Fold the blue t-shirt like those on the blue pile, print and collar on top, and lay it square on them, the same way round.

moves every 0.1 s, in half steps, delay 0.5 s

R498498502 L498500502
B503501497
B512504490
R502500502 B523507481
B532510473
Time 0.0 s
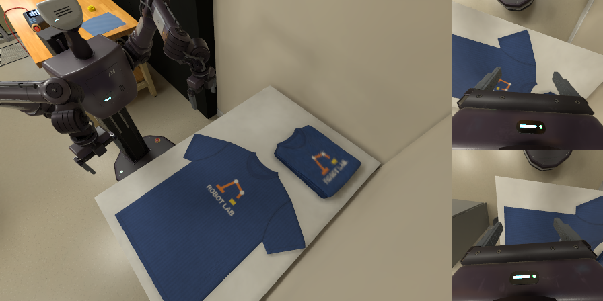C558 R388667345500600500561500579110e313598359 L472661415500600500561500579110e427597477

B539511467
L502500502 B542512464
B541512464
B537511467
B531509473
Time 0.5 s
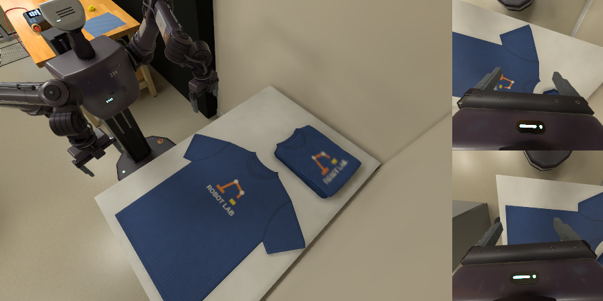C558 R389667341500600500564500577110e316598358 L475660407500600500564500577110e432597471

B521506482
B510503491
hold
hold
hold
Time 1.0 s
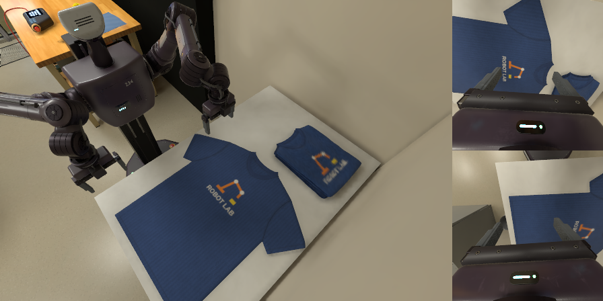C558 R395667325500600500574500568110e323598353 L489661379500600500574500568110e453597450

hold
hold
hold
hold
hold
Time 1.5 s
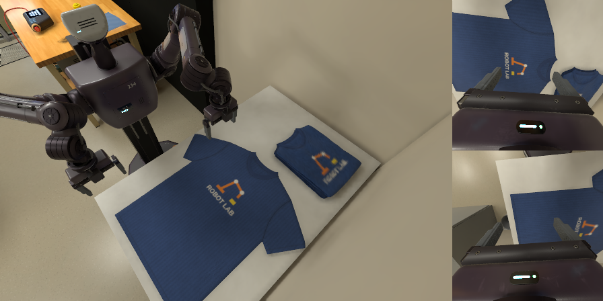C558 R394667323500600500575500566110e324598351 L490660375500600500575500566110e458597445

hold
R500490502e508490499 L500490502e499494490
R500474500e508474499 L500476502e499478490
R500460502e508462499 L500462502e499466492
R500450504e508456501 L498450504e493460487
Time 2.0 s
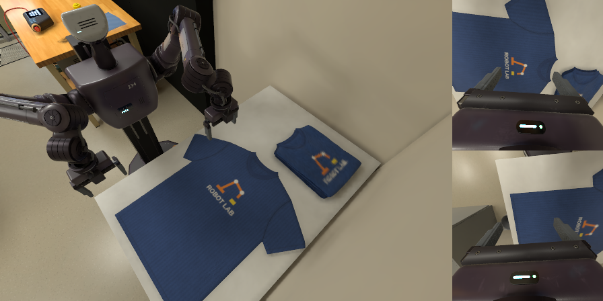C558 R395667322500600500575500566110e325598351 L491661374500600500575500566110e458597444

R500448504e510456503 L498448504e491460487
R498454502e508458501 L498456504e497462490
R498462502e506462496 L500462504e501464492
R500460502e506462496 L500462502e499464490
R500462502e508462497 L500462502e501464492
